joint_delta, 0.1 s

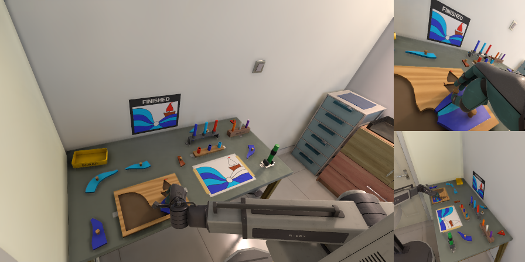R joints -72 73 91 -58 -67 121, 389 541 40, 34 24 -91, 90 -37 23, 18, tips 16 32 122, 24 66 123, 6 64 123, -8 30 73, -17 30 65. Torso joints 640. Base. Camera -114 613 851, 75 -22 -62, -18 -97 14

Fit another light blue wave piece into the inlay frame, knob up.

R500514497505492488511t499494500i500504499m500506500r500501503l500501502 B500500500
